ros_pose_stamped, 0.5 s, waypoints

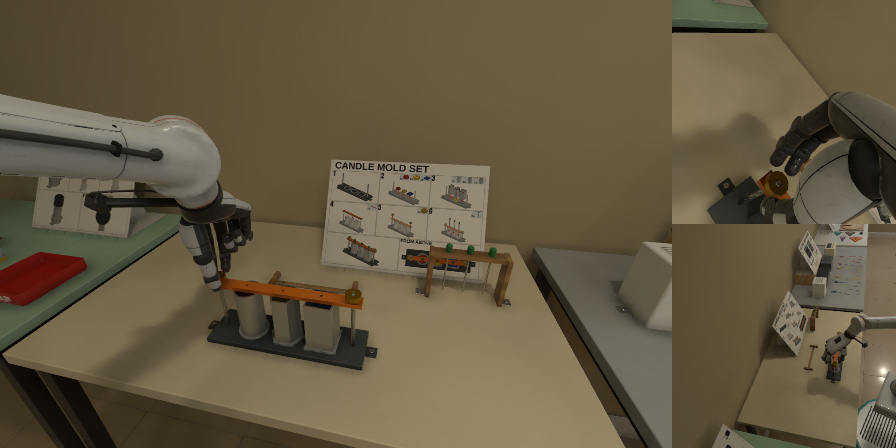R 465 129 147, 0 -1 -100, 74 67 0, 37, tips 21 37 177, 34 95 178, 9 96 178, -14 57 94, -30 55 84. Base. Camera 157 -332 495, 77 46 -44, 51 -86 -2
pose: {position: {x: 0.4653, y: 0.1292, z: 0.1472}, orientation: {x: 0.404, y: 0.915, z: -0.002, w: 0.002}}
gripper: {position: 0.0370}
thumb: {thumb_x: 0.0210, thumb_y: 0.0371, thumb_z: 0.1768}
index: {index_x: 0.0339, index_y: 0.0953, index_z: 0.1784}
middle: {middle_x: 0.0089, middle_y: 0.0956, middle_z: 0.1777}
ring: {ring_x: -0.0138, ring_y: 0.0568, ring_z: 0.0938}
little: {little_x: -0.0305, little_y: 0.0551, little_z: 0.0845}
base: {forward: 0.0000, left: 0.0000, turn_left: 0.000}

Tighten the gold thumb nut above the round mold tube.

pose: {position: {x: 0.4662, y: 0.1289, z: 0.1459}, orientation: {x: 0.405, y: 0.914, z: -0.001, w: 0.001}}
gripper: {position: 0.0086}
thumb: {thumb_x: 0.0216, thumb_y: 0.0487, thumb_z: 0.1753}
index: {index_x: 0.0339, index_y: 0.0863, index_z: 0.1784}
middle: {middle_x: 0.0089, middle_y: 0.0872, middle_z: 0.1769}
ring: {ring_x: -0.0138, ring_y: 0.0568, ring_z: 0.0928}
little: {little_x: -0.0298, little_y: 0.0554, little_z: 0.0836}
base: {forward: -0.0001, left: 0.0000, turn_left: 0.000}
